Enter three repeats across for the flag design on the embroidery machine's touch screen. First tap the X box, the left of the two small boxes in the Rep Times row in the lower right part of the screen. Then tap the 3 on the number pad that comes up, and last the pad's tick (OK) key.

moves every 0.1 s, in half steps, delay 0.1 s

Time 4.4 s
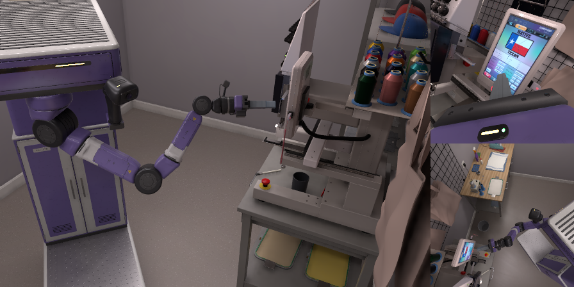C533 R560657567600497503501436423000e443719530

R498496501
hold
R497494499
hold
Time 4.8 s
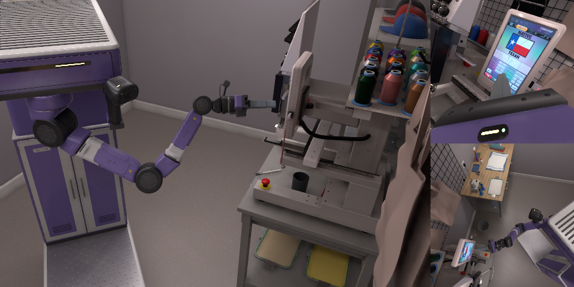C533 R560657567600497503500436423000e443720533

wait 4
R496494500
hold
R496494500
R496496500
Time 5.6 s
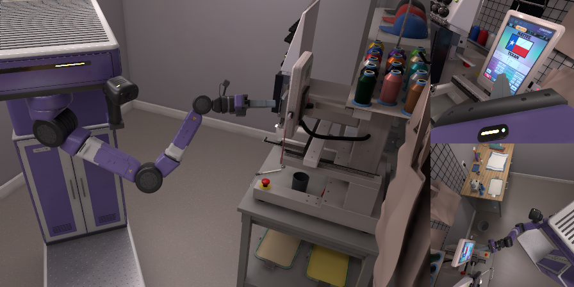C533 R560656567600497503500436423000e443720533

hold
R501498497502500499500
R519496483504498498500e500504515
R537496469505498498500e502502525
R540498472505498498500e505496526
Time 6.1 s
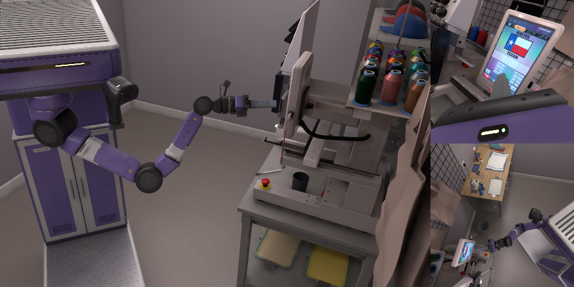C533 R562656565600497503500437423000e443720534

R536496478e507490521
R526496484e507490516
R516496491e505492515
R507496495e502496514
